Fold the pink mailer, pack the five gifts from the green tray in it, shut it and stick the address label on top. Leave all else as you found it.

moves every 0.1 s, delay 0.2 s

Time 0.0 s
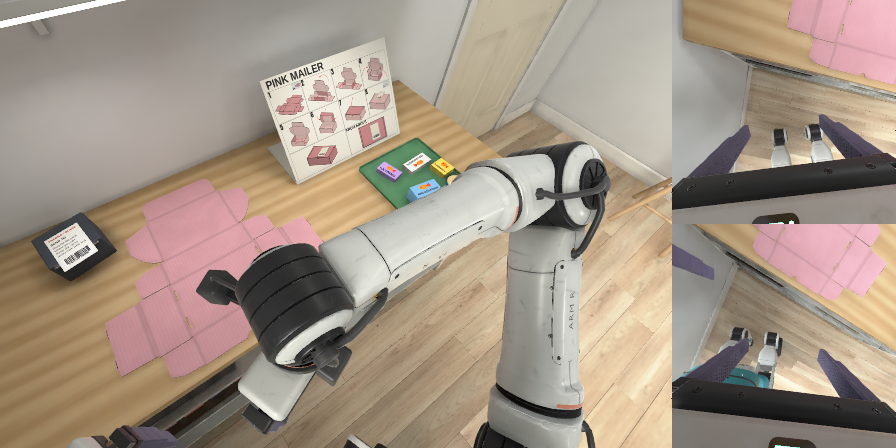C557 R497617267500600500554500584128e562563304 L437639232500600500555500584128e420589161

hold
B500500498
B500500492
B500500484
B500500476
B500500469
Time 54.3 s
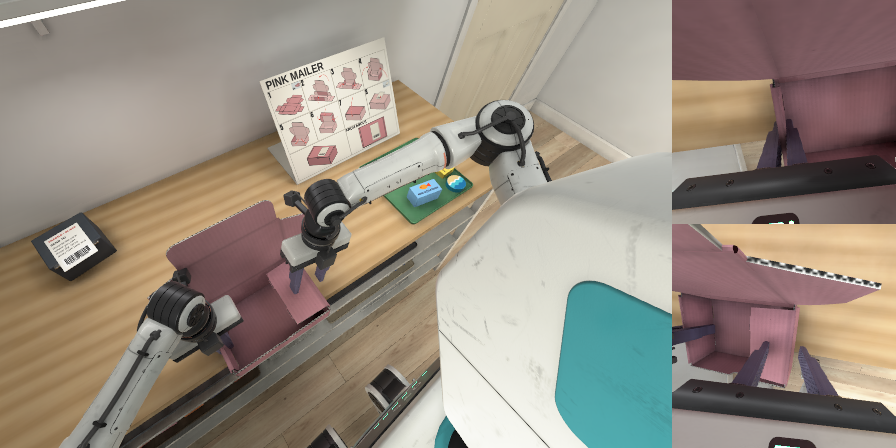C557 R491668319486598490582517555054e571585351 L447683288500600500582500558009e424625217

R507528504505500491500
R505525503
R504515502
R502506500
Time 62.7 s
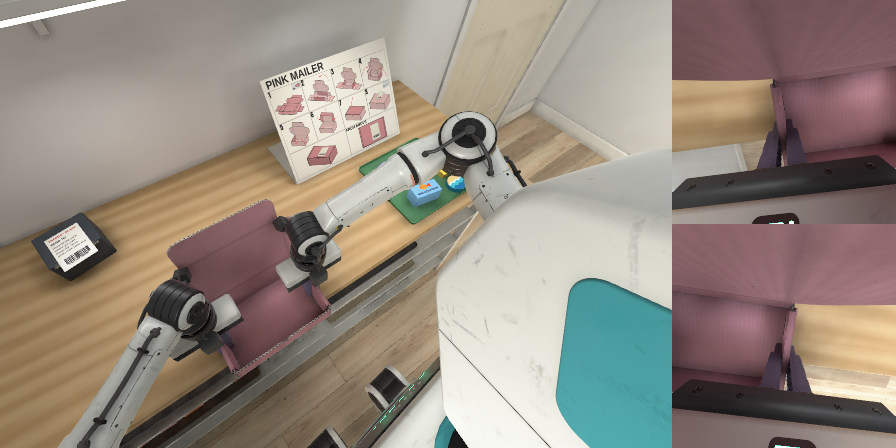C557 R493683320500600500582500558009e558588347 L448683288501600499582500558009e424625217

hold
hold
hold
hold
hold
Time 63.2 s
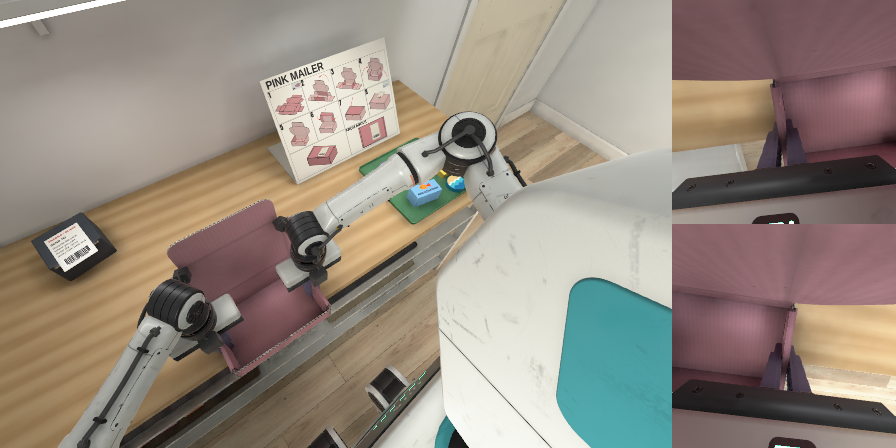C557 R493683320500600500582500558009e558588347 L448683288501600499582500558013e424625218

hold
hold
L500498500501500500500
L500492499501500501500
L500490499
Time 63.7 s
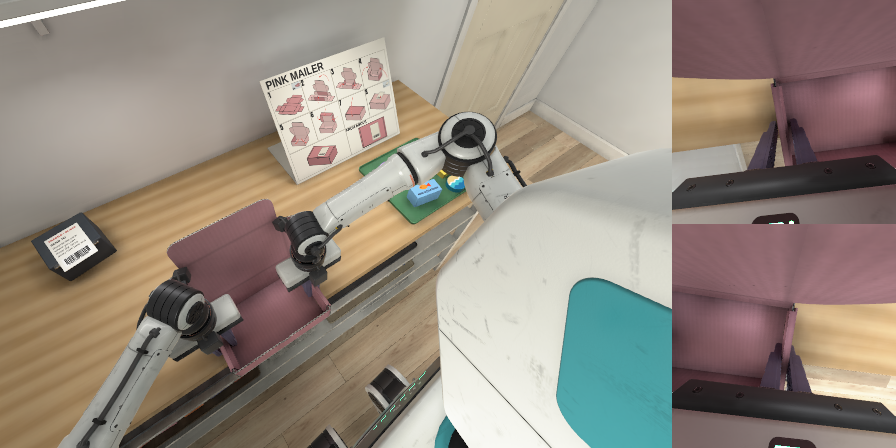C557 R493683320500600500582500558009e558588347 L448683288501600499582500558025e424624217

L500494500
hold
hold
L500500500500500500475
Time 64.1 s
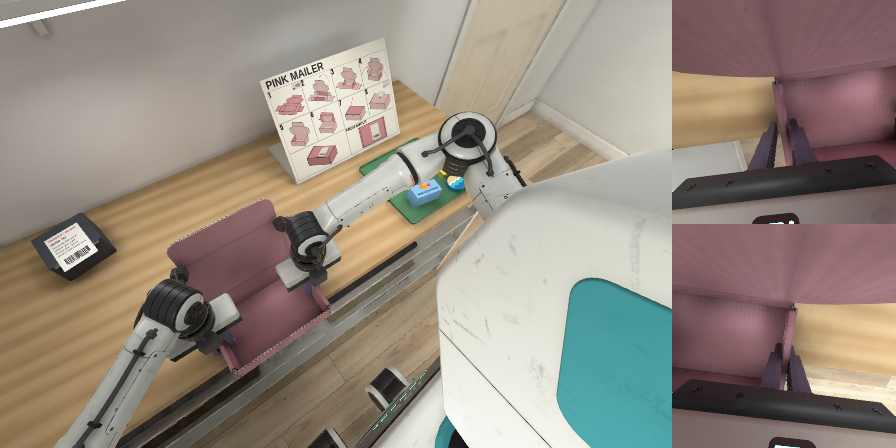C557 R493683320500600500582500558009e558588347 L448680287500600500582500558025e424623217

hold
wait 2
L499500500
hold
hold
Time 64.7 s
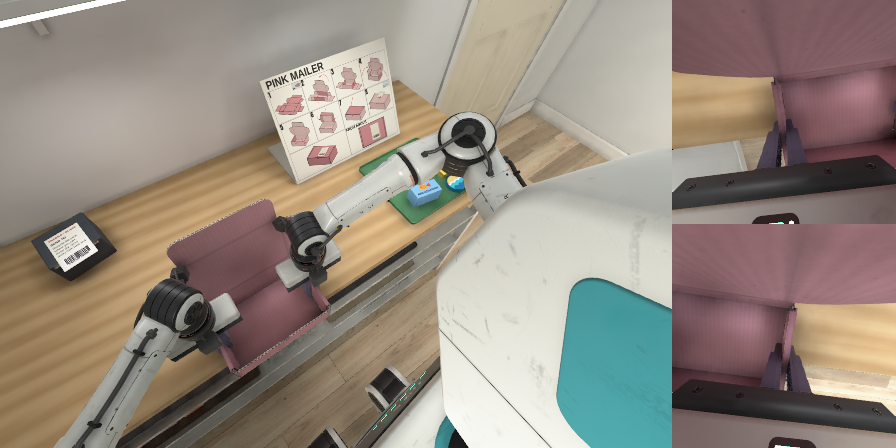C557 R493683320500600500582500558009e558588347 L448680287500600500582500558009e424623217

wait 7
L499500500500500500508
hold
L499503500
L500506499
L500509499
L500512499
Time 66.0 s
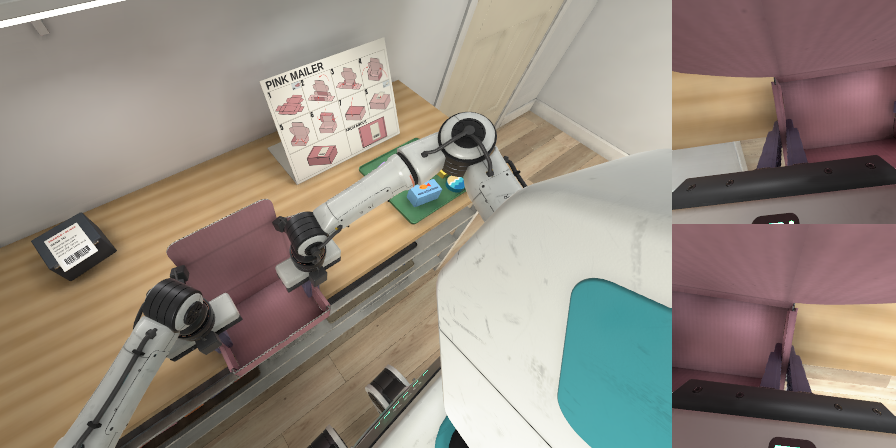C557 R493683320500600500582500558009e558588347 L448680288500600500582500557009e424623217

L500513499500499500508
L500513499
L500510499
L500508499499500499500
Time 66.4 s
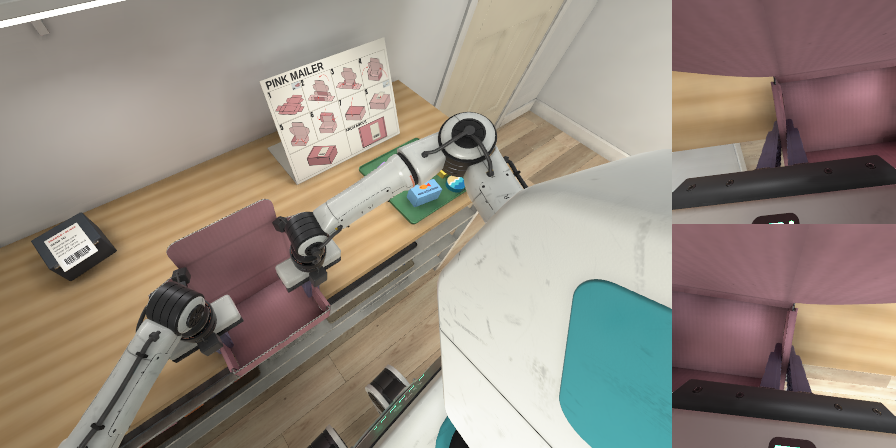C557 R493683320500600500582500558009e558589347 L448682288500600501582500557010e424624217

hold
hold
L500500500500500500500
hold
hold
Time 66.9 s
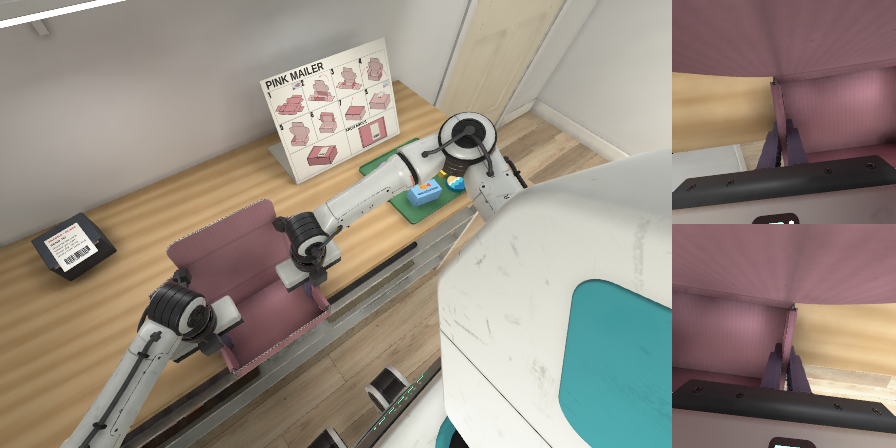C557 R493683320500600500582500558009e558589347 L448683288500600501582500557009e424625217

hold
L500501500500500500517
hold
hold
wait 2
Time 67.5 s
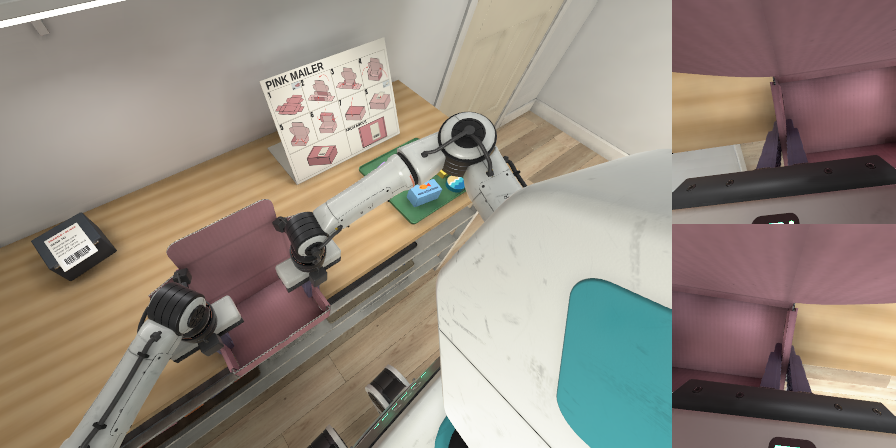C557 R493683320500600500582500558009e558588347 L448683288500600501582500557016e424625217

hold
L500499500
L500496500
L500492499
L500488499
L500486500
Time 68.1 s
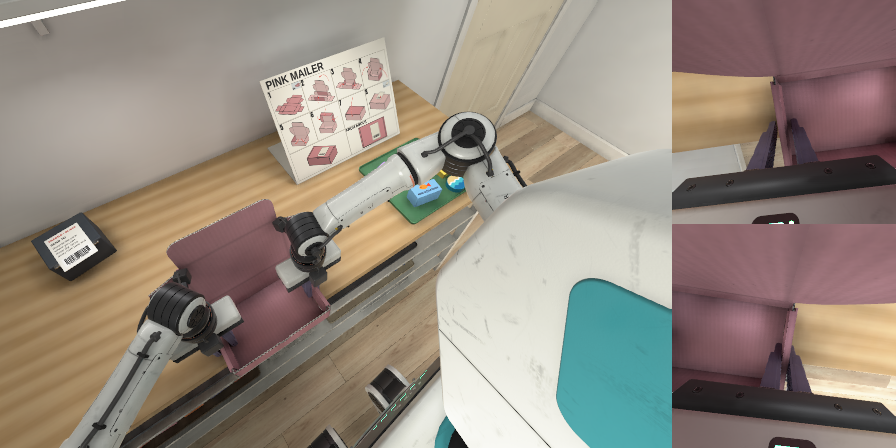C557 R493683320500600500582500558009e558588347 L448682288500600501582500557026e424625217

L500490501
hold
L500500500499499499500
hold
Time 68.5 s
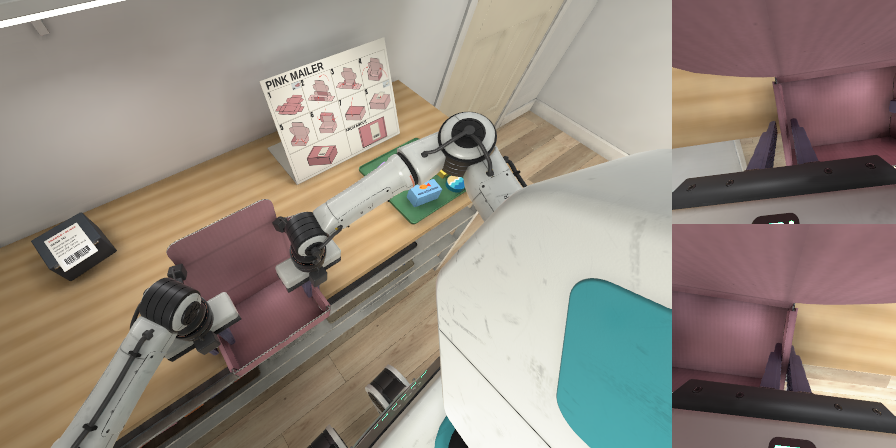C557 R493683320500600500582500558009e558588347 L448677287500600501582500557026e423623217

L500500500500500500500
hold
hold
L500490500
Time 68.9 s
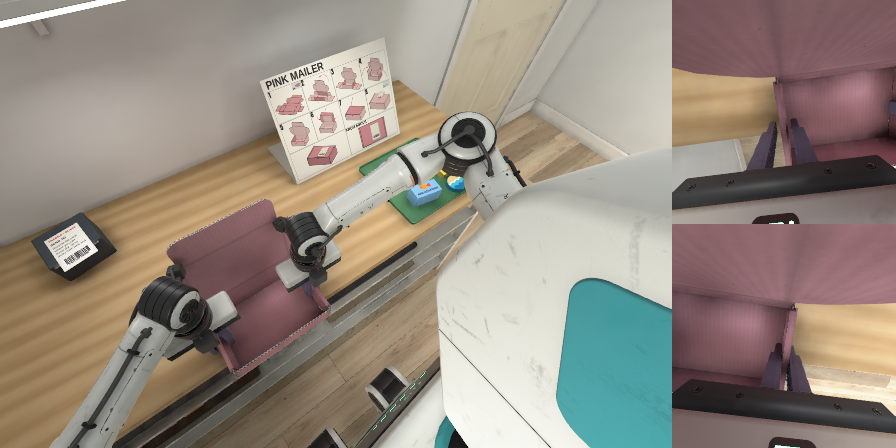C557 R493683320500600500582500558009e558588347 L448677287501600500582499558026e423623217

R501503500 L500477500
L500470501e497478503
L500470501e496470501
L500480500e498479501
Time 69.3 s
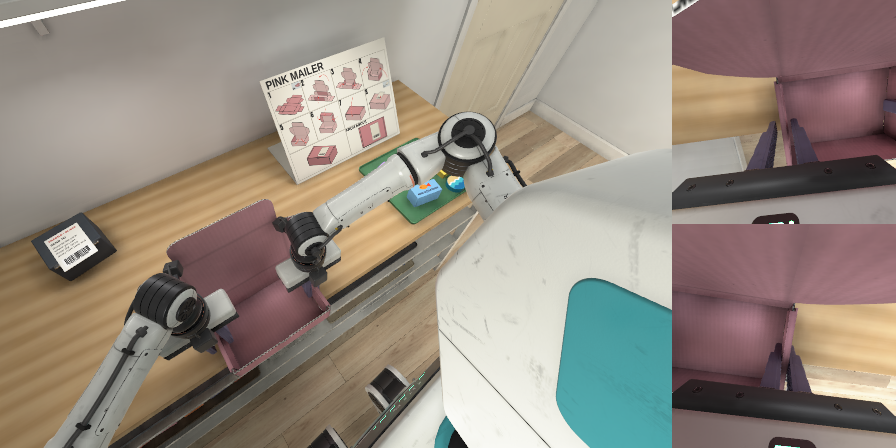C557 R493683320500600500582500558009e558588347 L448672287500600500582499558026e423621218

Le499491500
hold
hold
hold
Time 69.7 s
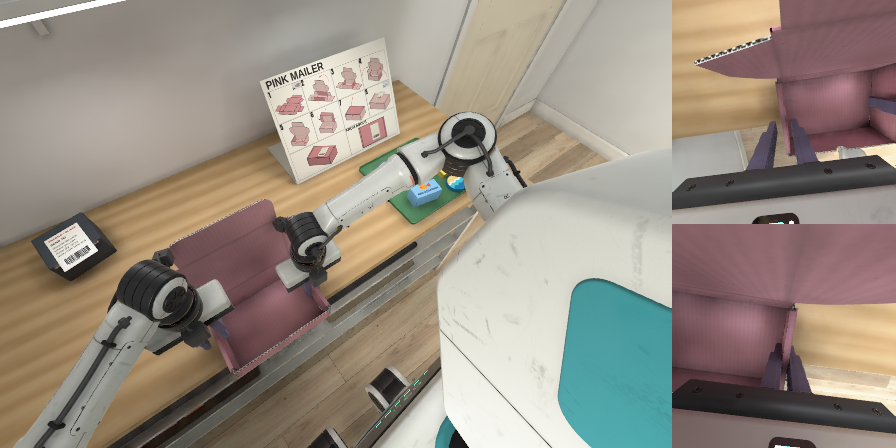C557 R493683320500600500582500558009e558589347 L448664287500600500582500558026e422612218

hold
L502501502500500500474
L504501503
L504501503
L504502503
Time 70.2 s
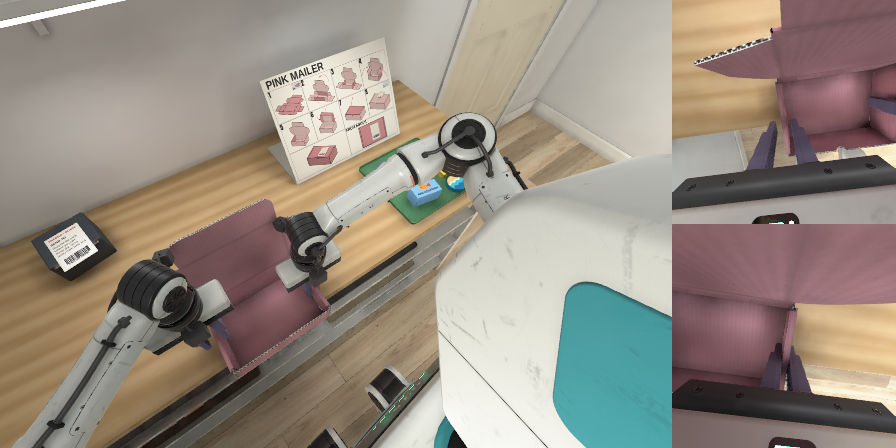C557 R493683320500600500582500558009e558589347 L448664288500600500582499558026e422612218

L503504502
L501505501
L500505500
L500505500
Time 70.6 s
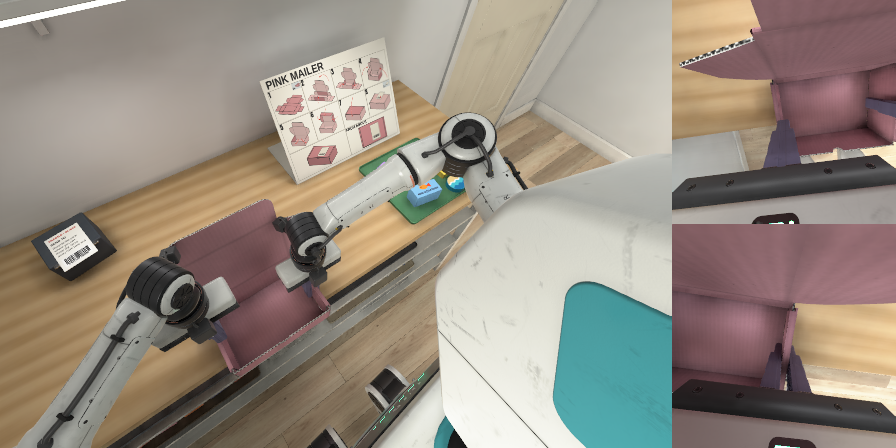C557 R493683320500600500582500558009e558589347 L450665289500600500582500558000e423612220

L500506501
L499506501
hold
hold
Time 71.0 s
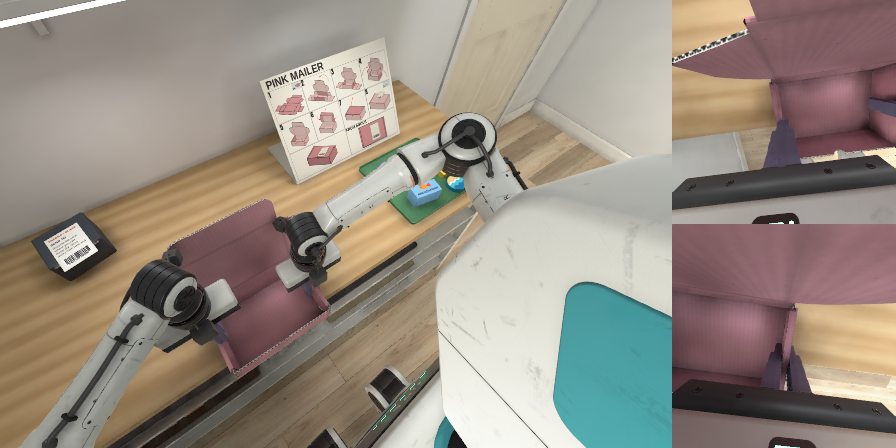C557 R493683320500600500582500558009e558589347 L450666289500600500582500558000e423613220

L499499500500500500530
L499495500
L498493500
L497494499
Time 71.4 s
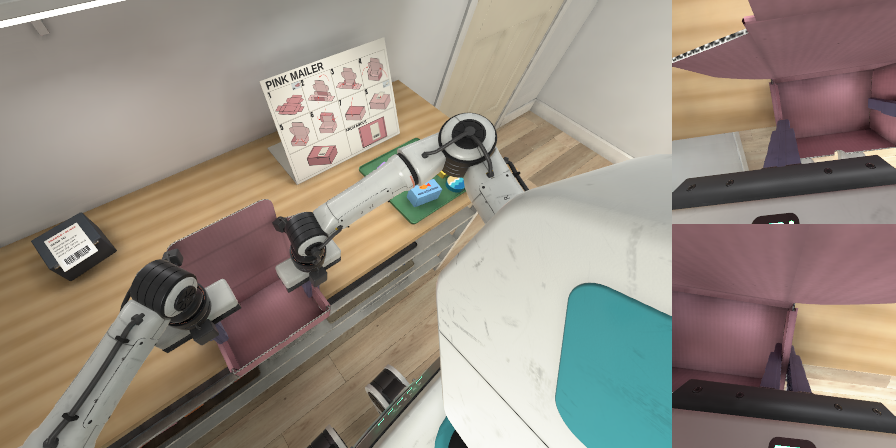C557 R493683320500600500582500558009e558589347 L450666289500600500582500558000e423613220

L497497498
L497498498
L497499498
L497501498
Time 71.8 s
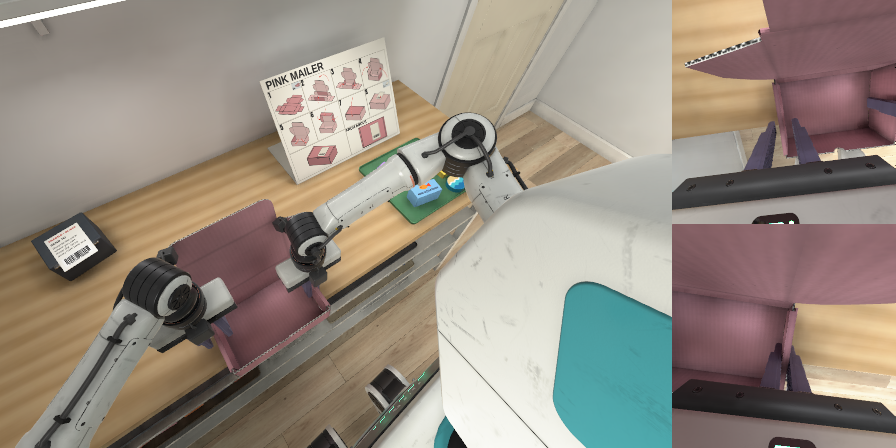C557 R493683320500600500582500558009e558589347 L449664288500600500582500558030e422612219

L498512499
L499523500
L500529500
L500529500
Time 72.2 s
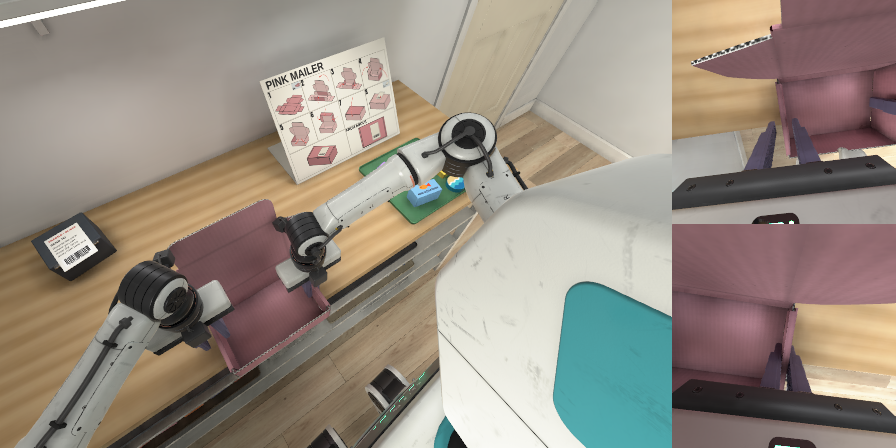C557 R493683320500600500582500558009e558589347 L448666287500600500582500558030e422613218

L500529501
L500527500
L500516500
L500505500
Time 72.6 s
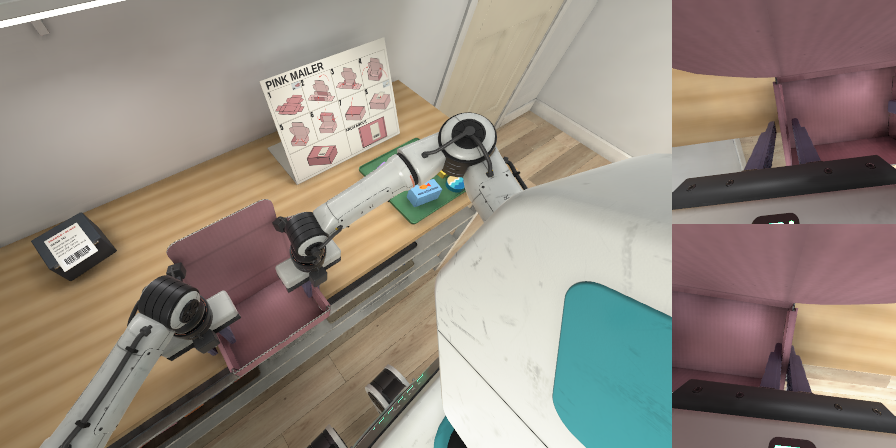C557 R493683320500600500582500558009e558589347 L448678287500600500582500558030e423619217

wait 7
R500500500500500500500
hold
hold
L500499500
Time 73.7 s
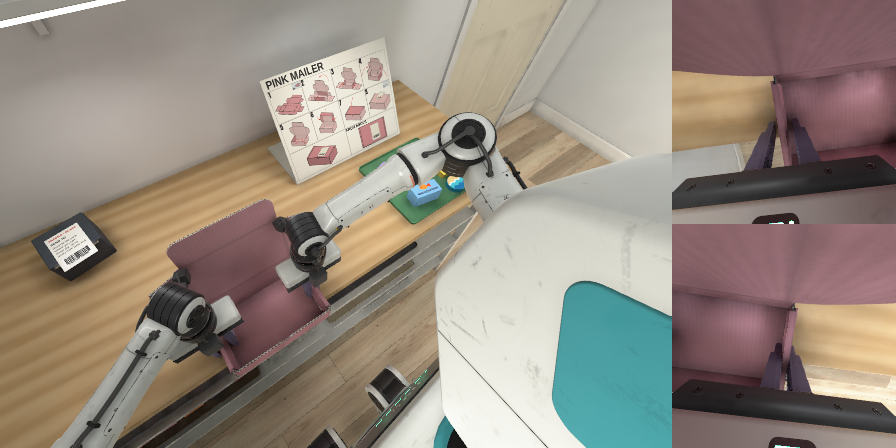C557 R493683320500600500582500558009e558589347 L448683287500600500582500558030e423621216

R500500500500500500517
hold
hold
hold
hold
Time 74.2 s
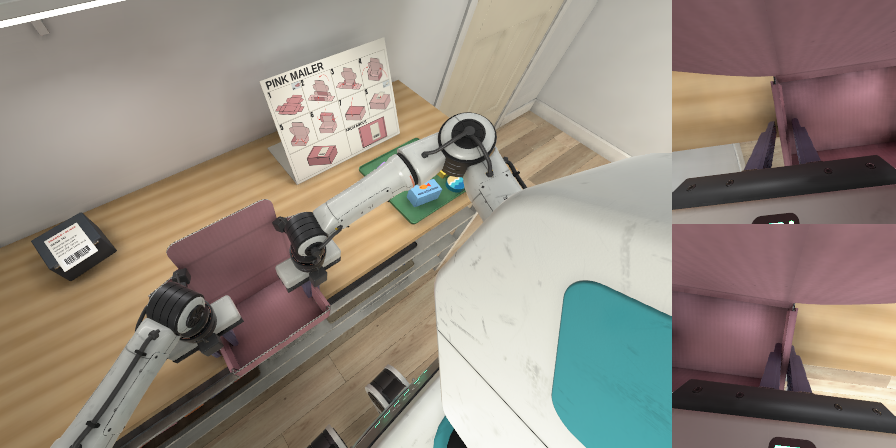C557 R493683320500600500582500558020e558589347 L448682287500600500582500558030e423621216

hold
R500496500
R501485500
R501475500
R500471500
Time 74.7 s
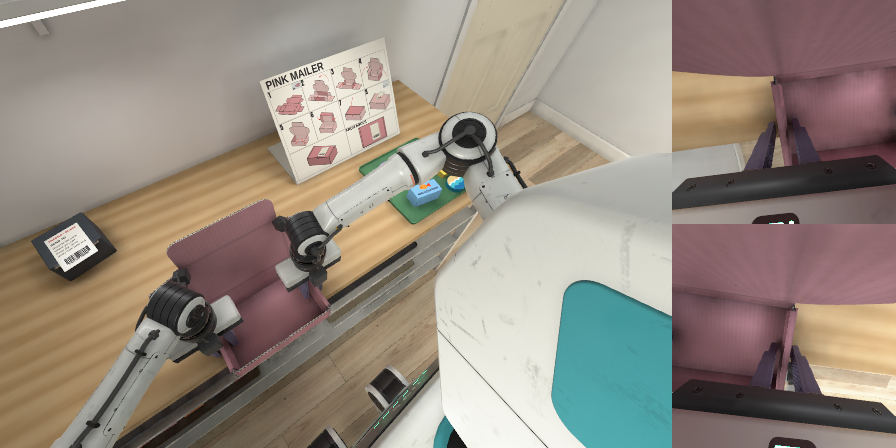C557 R493682320500600500582500558026e558588347 L448682287500600500582500558030e423621216

R500470500500500499500
R500469500
R500474500
R500486500
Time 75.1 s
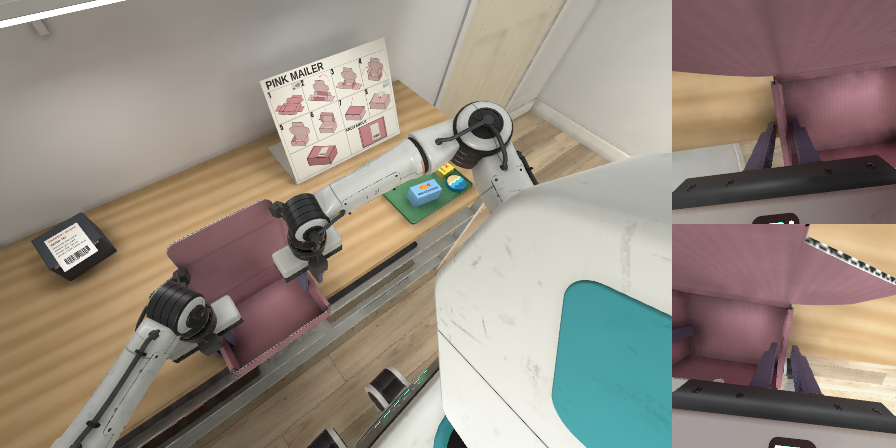C557 R494669320500600500582500558026e561583347 L448682287500600500582500558030e423621216

hold
hold
hold
R498501498500500500474
R496502497
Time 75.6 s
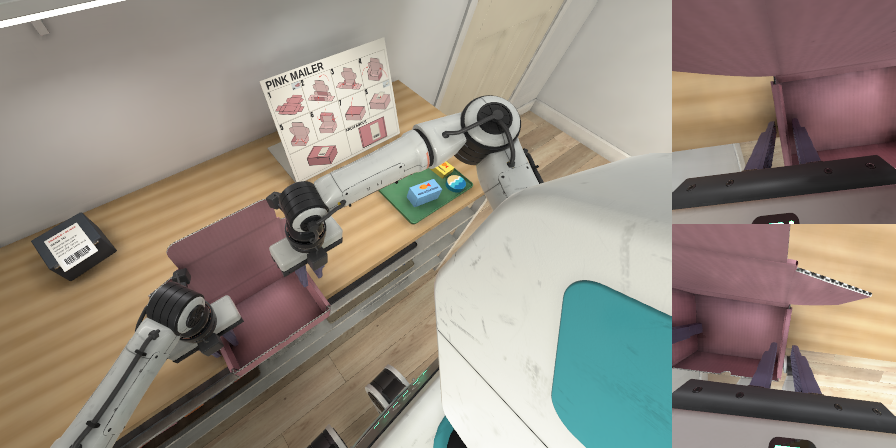C557 R494663320500600500582500558026e562580346 L448682287500600500582500558030e423621216

R495502497
R496502497
R497504498e496499498
R499507500e498500499
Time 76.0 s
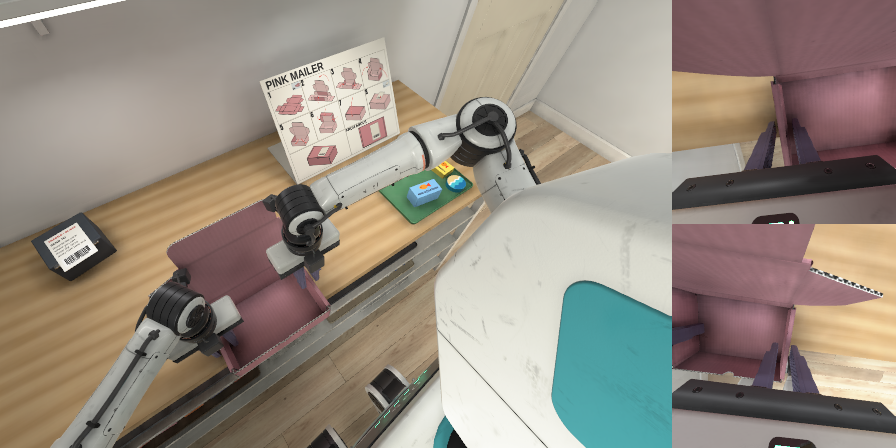C557 R492664319500600500582500558022e561581346 L448682287500600500582500558030e423621216

R500507500
R501507500
R500508500
R500510500
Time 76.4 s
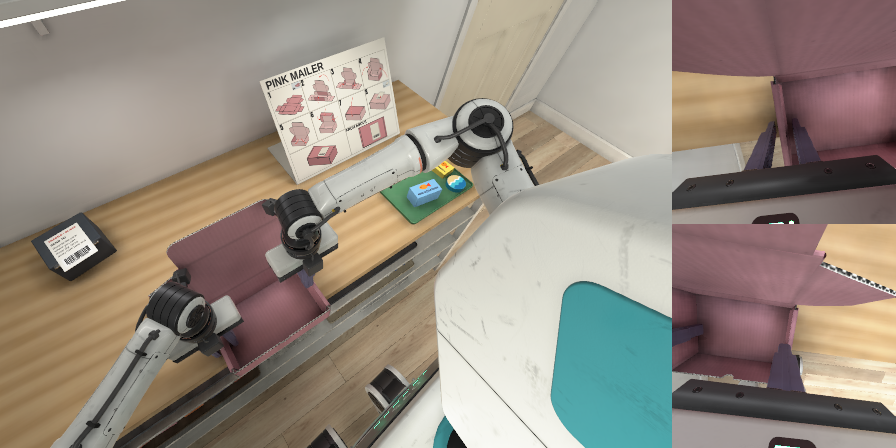C557 R492666319500600500582500558000e559581345 L448682287500600500582500558030e423621216

hold
hold
R501504501500500500530 L499492501
R501498501 L499482501
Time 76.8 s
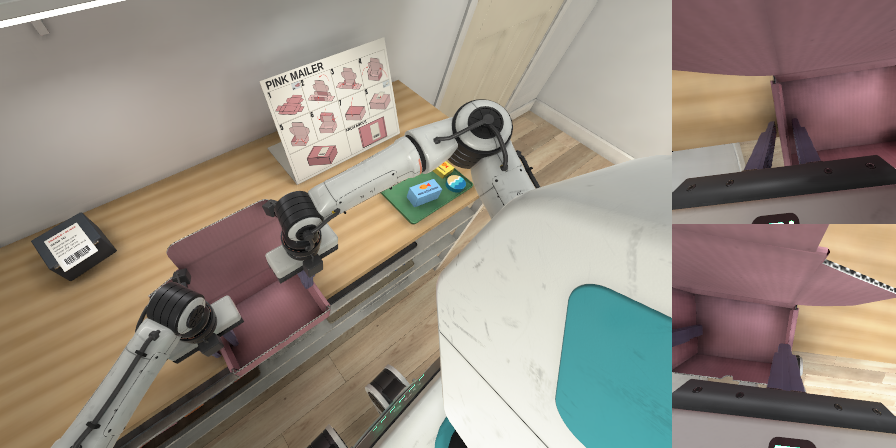C557 R491667319500600500582500558000e559581345 L448682287500600500582500558030e423621216

R501494501 L500478501
R502492501 L501478500
R503493502 L501478500
R503496502 L500479500
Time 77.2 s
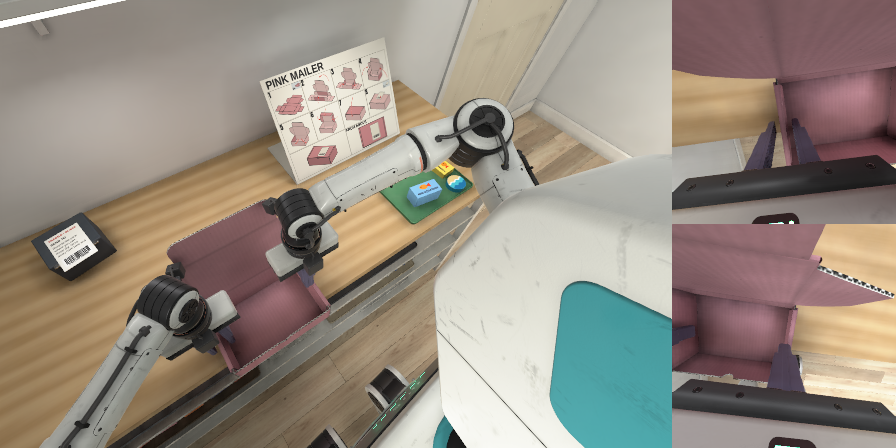C557 R492666319500600500582500558000e560581345 L448676288500600500582500558030e422618217

R503498502 L500479500
R503499502 L500480500
R502499502 L500487500
hold
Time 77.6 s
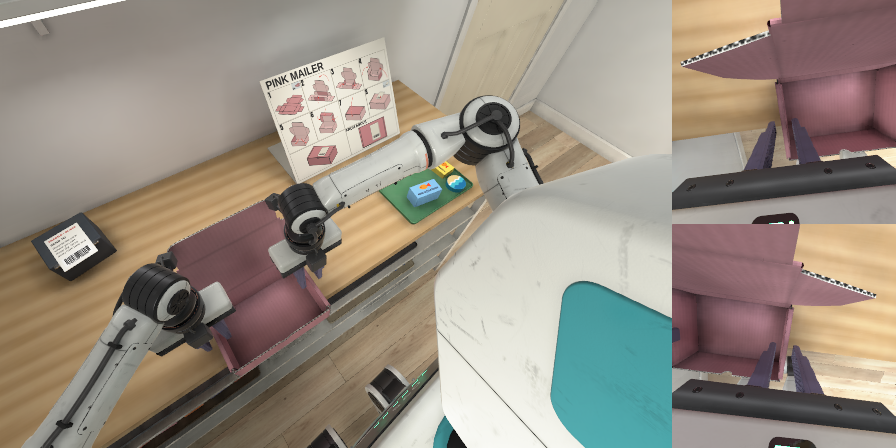C557 R493664320500600500582500557030e562580346 L448665288500600501582499558030e422614218

R500500500
hold
R500501500 L500501500500500500470
R500507500 L502501501
R500513500 L504502502
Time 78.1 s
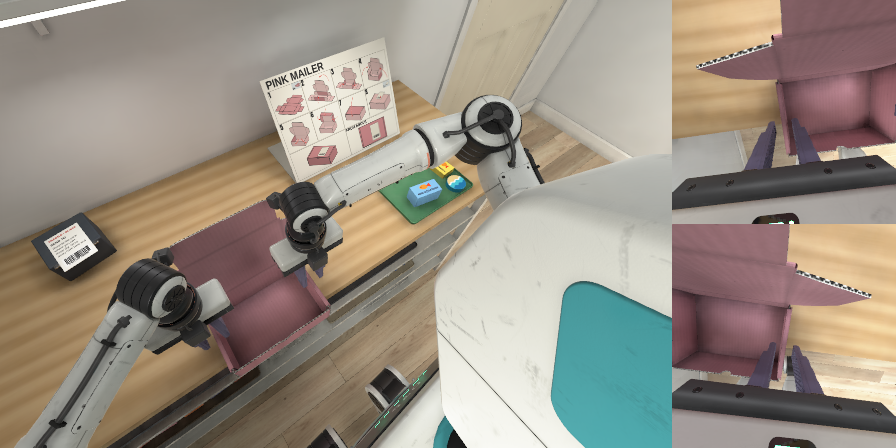C557 R494664320500600500582500558030e562580346 L448663288500600500582500558030e422613219

R500516500 L505502503
R500517500 L504502503
R500517500 L502504502
R500516500 L500507501
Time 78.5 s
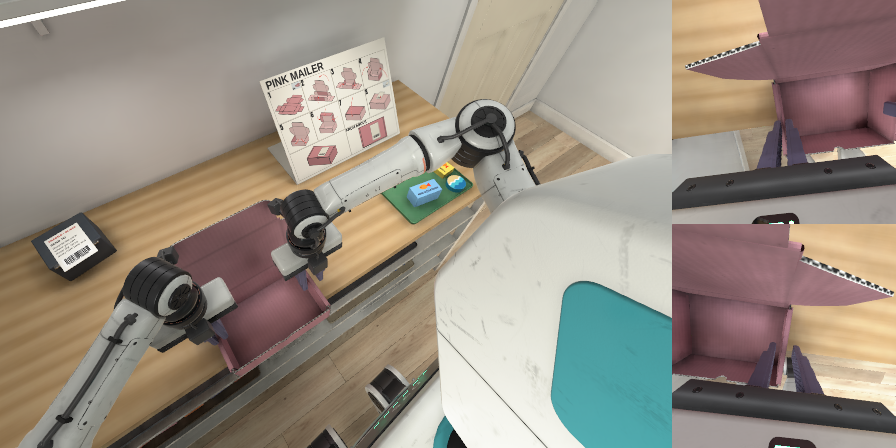C557 R494669320500600500582500558030e561582346 L449664289500600500582500558000e423613220

R500516500e497506501 L500508500
R500516500e496504500 L500508500
R500516500 L500508500
R500516500 L500510499
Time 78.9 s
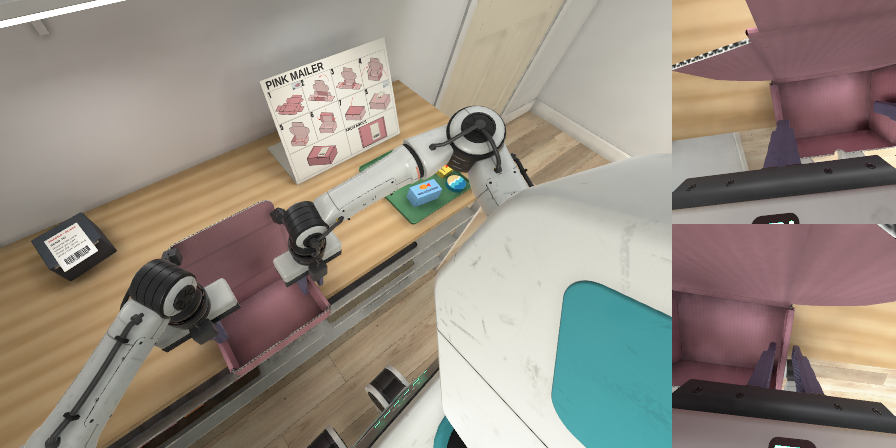C557 R493676320500600500582500558030e560585347 L450666289500600500582500558000e423614220

R500510501 L500510499
hold
hold
R499500500
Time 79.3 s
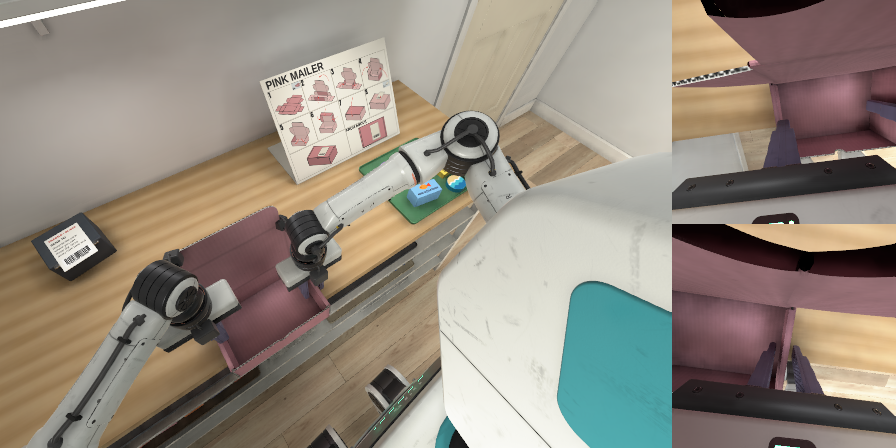C557 R494681320500600500582500558030e559588347 L450667289500600501582500558000e423615220

hold
R498501501
hold
hold
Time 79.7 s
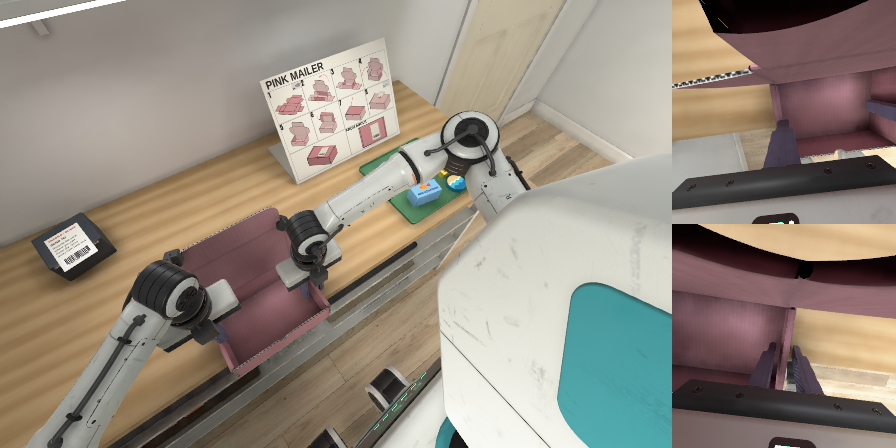C557 R494681320500600500582500558030e559588347 L450667289500600501582500558000e423615220

R499500500
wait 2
L499504499499500499530
L499498499
L499493499
L498491498
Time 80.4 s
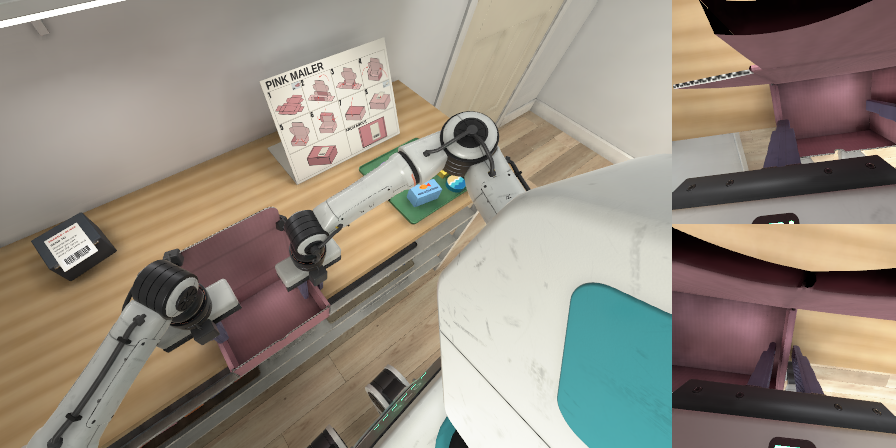C557 R493682320500600500582500558030e558588347 L450667289500600500582500558000e423615220

L497493498
L496497498
L496499498
L497501498
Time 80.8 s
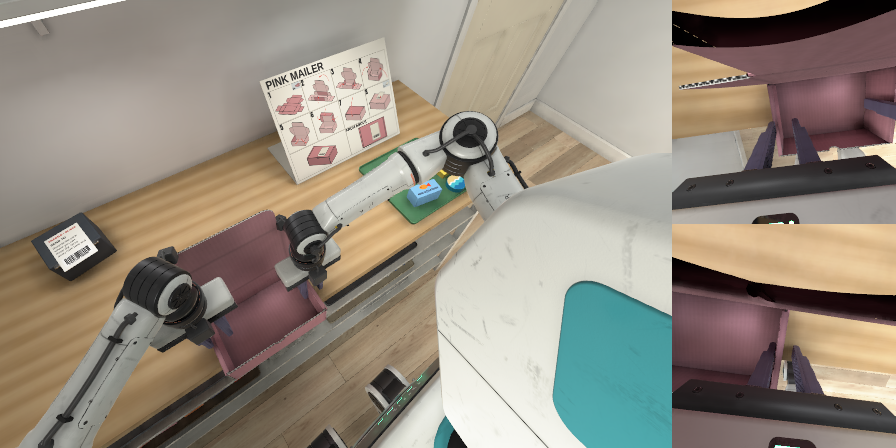C557 R493681320500600500582500558030e558588347 L449664288500600500582500558030e423613220

L499511499
L500522499
L500527500e500508497
L500528500
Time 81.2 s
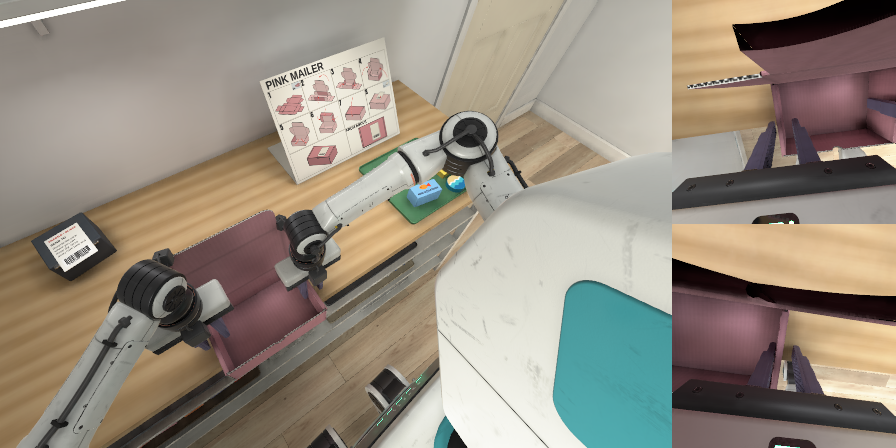C557 R493681320500600500582500558030e558588347 L448665287501600500582500558030e422614218

L500527500
L500525500
L500516500
hold
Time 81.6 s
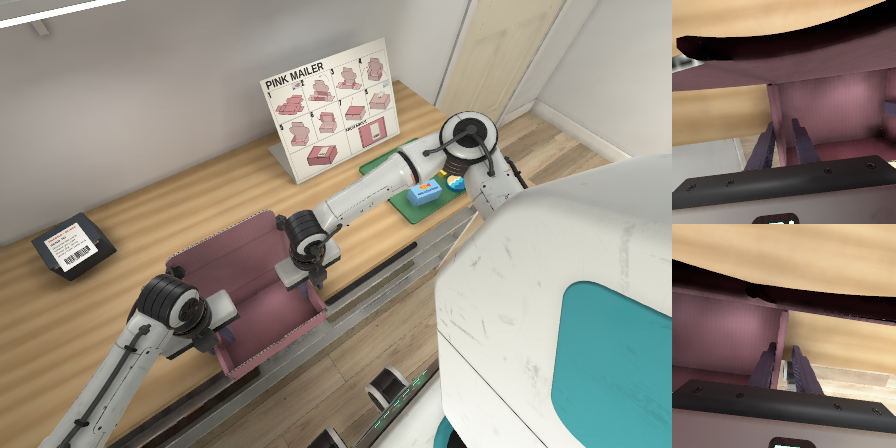C557 R493682320500600500582500558030e558588347 L448677287501600500582500558030e423619217

hold
hold
R500500500500500500470 L500500500500500500470
hold
hold
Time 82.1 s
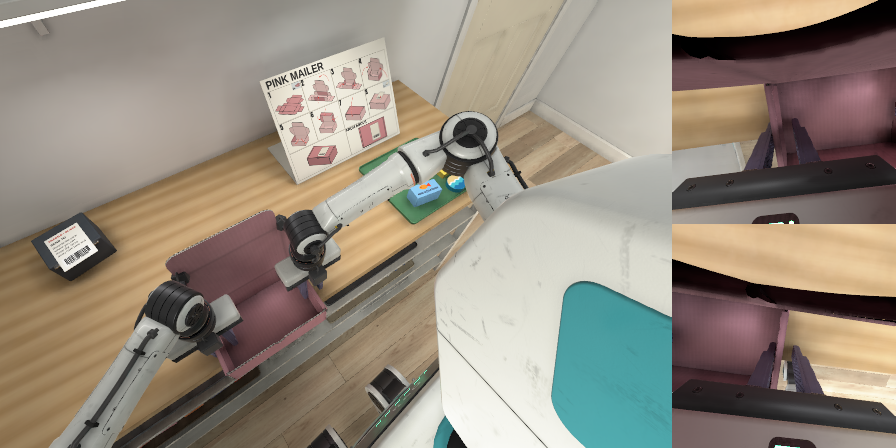C557 R493682320500600500582500558030e558588347 L448682287501600500582500558030e423621217

hold
hold
hold
R500495500 L500495500
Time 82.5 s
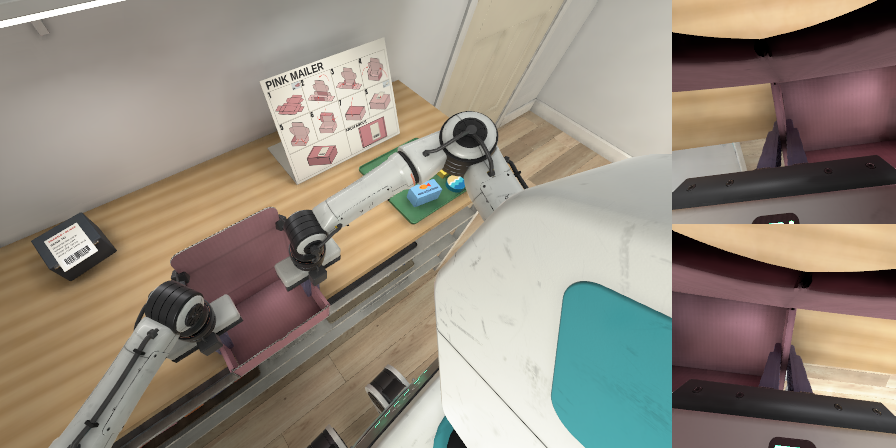C557 R493681320500600500582500558009e558588347 L448682287501600500582500558009e423621217

R500485501 L500486500
R501480504500498500500 L502481501500498500500
R502481510500495500500 L507481502500496500500
R503484516499493500500 L510484504500493501500
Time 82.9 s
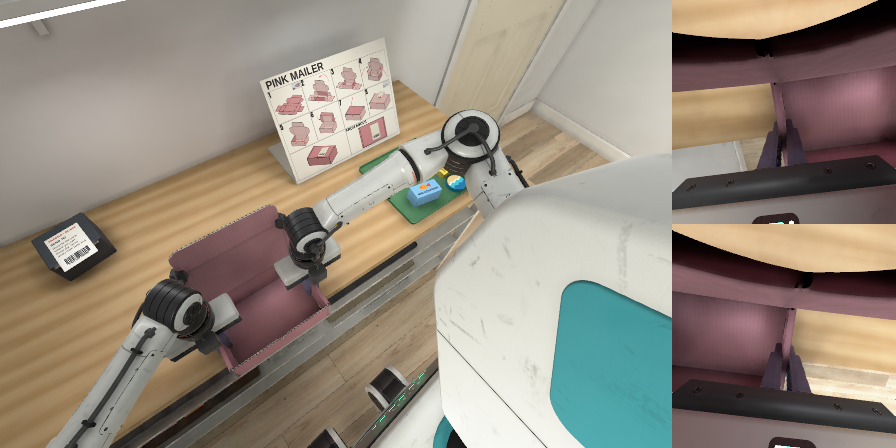C557 R493680320500600500582500558009e559587347 L448680287501600500582499558009e423619217

R504486519500492500500 L514486506500492500500
R503491515500493499500 L511490505500493500500
R501496507 L505496501
L501499500
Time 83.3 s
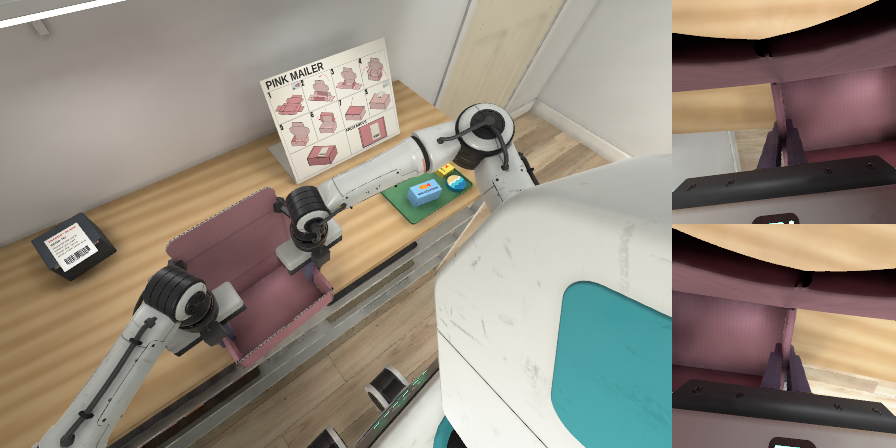C557 R494671326500600500575500566009e564585348 L452671289501600500576500565009e423617221

L500500500
hold
B501500496
B504500485
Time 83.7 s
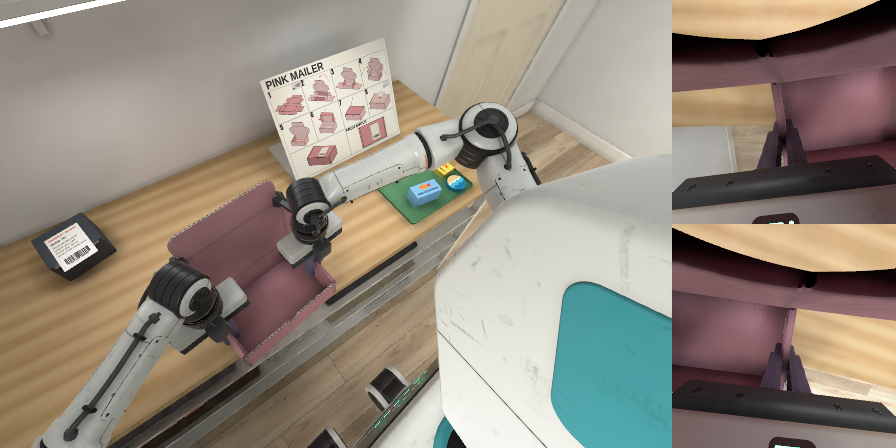C557 R494670328500600500573500568009e565585349 L453670290501600500574500568009e424616222

B509500470
R501501502 B514499455
L501500502 B517499443
B519499435
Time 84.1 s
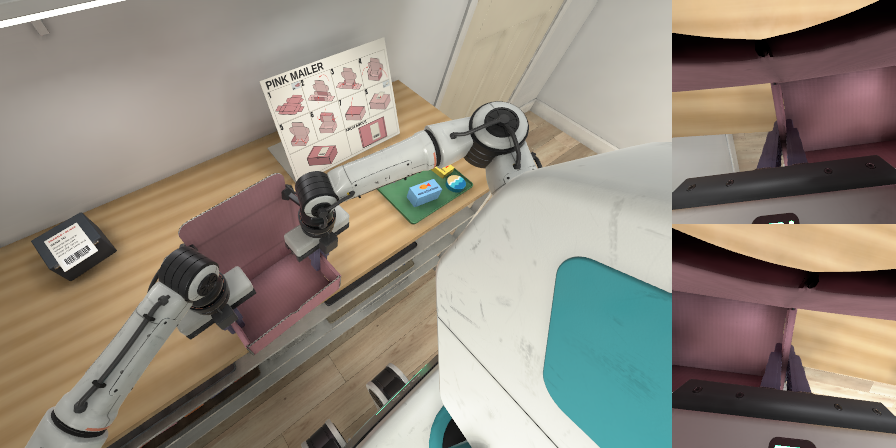C557 R499670333500600500578500563009e569585349 L456670298501600500578500563009e422616229

R501500500500501500500 B520499432
B519499433
L500500500501500500500 B518499437
B516499446
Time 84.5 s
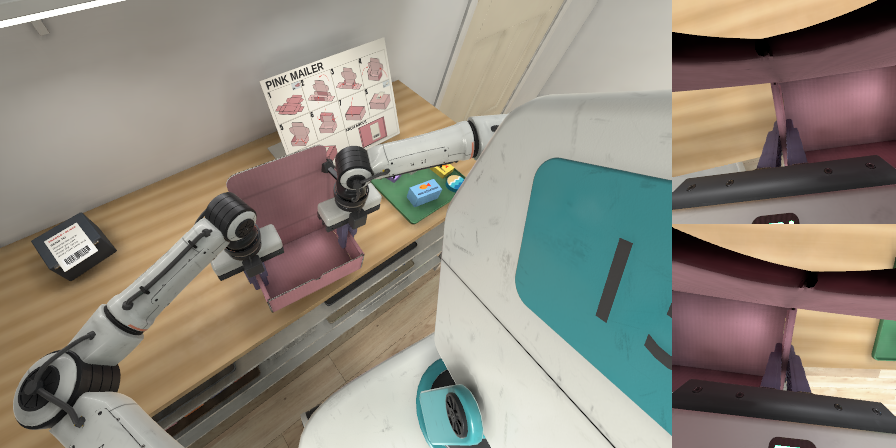C557 R516670349500600500589500546009e587585350 L467670323500600499589500546009e420616261

B512499458
B508500472
L499499499 B503500488
R498499500 L498499499
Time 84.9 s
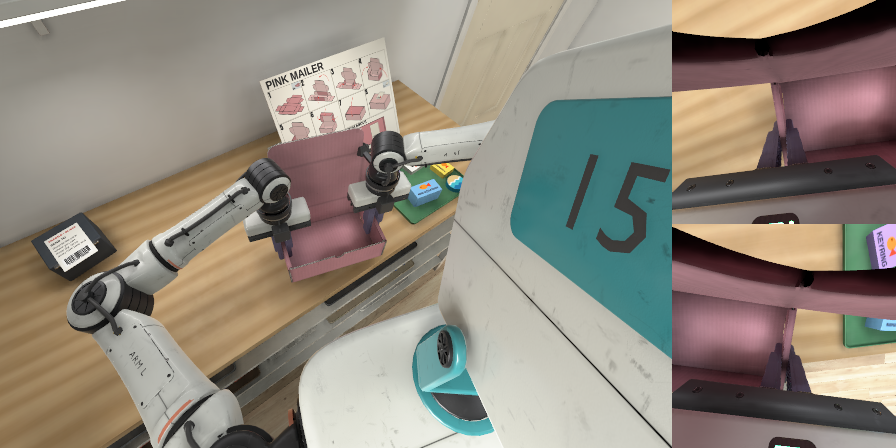C557 R531670358500600500595500532009e603585348 L478670340500600500595500532009e423616288

R499500500500500499500
hold
R501501500
hold
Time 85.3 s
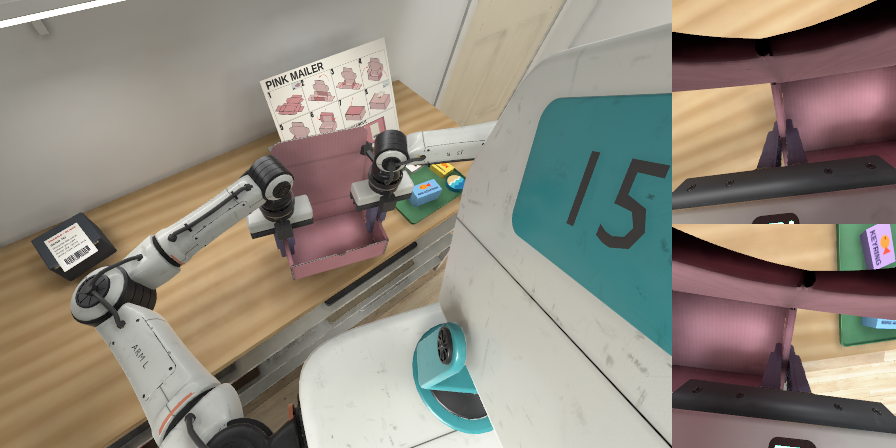C557 R532670358500600500595500532009e604585348 L479670340500600500595500531009e423616291

hold
R495503515500500500500 L494503515500500500500
R489506530 L489506530
R487508536 L487508536
R487507535 L487508536
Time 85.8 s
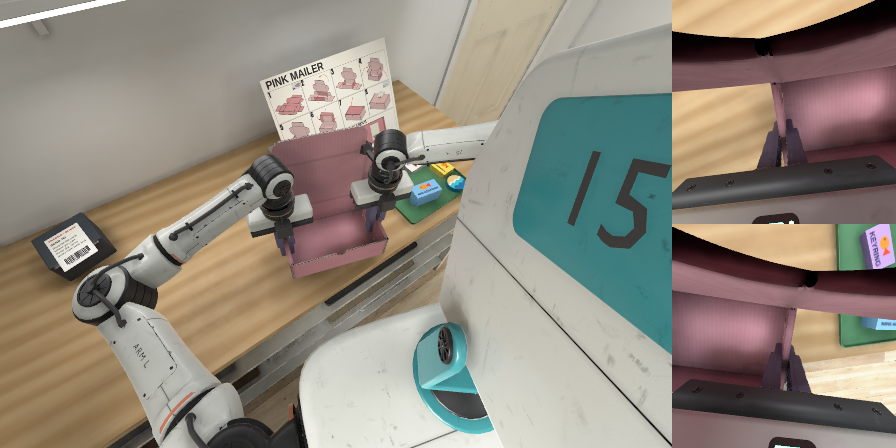C557 R531671361500600500595500532009e603586348 L478671343500600500595500531009e424617291

R487507535 L487507536
R488508534 L487507535
R490510530 L489510530
R492513523501500500500 L491513523
